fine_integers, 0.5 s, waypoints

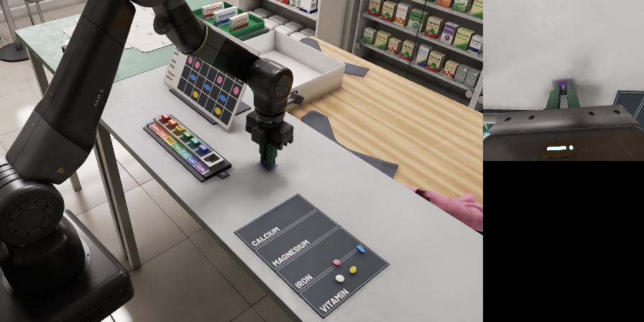R 595 -94 20, 0 0 -100, 1 -100 0, 12. Base. Camera -50 -661 729, 54 55 -64, 71 -70 -1
59520,-9358,2010,-31409,-179,50,1184,0,0,0

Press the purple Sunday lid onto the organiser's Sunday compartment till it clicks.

58405,-8315,6847,-30965,5217,59,0,-17,6,0
